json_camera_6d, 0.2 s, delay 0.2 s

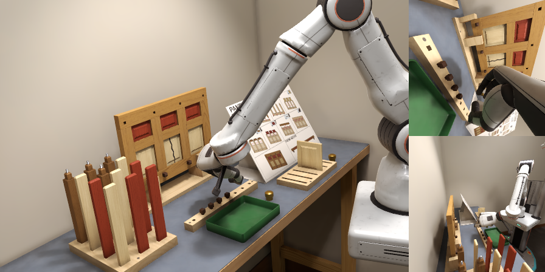R 76 134 1278, 48 46 75, -76 -20 61, 9, tips 24 45 155, 25 89 157, 9 62 105, -14 57 93, -31 56 84. Base. Camera 610, -11 -95 -30
{"arm": {"position": [0.076, 0.134, 1.278], "rotation": [-0.437, 0.862, -0.257, -0.762, -0.203, 0.615], "gripper": 0.009, "thumb": [0.024, 0.045, 0.155], "index": [0.025, 0.089, 0.157], "middle": [0.009, 0.062, 0.105], "ring": [-0.014, 0.057, 0.093], "little": [-0.031, 0.056, 0.084]}, "base": [0.000, 0.000, 0.000]}

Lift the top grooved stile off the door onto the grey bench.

{"arm": {"position": [0.075, 0.129, 1.277], "rotation": [-0.435, 0.864, -0.254, -0.761, -0.202, 0.616], "gripper": 0.009, "thumb": [0.025, 0.045, 0.155], "index": [0.025, 0.088, 0.157], "middle": [0.009, 0.062, 0.105], "ring": [-0.014, 0.058, 0.093], "little": [-0.030, 0.056, 0.084]}, "base": [0.000, 0.000, 0.000]}
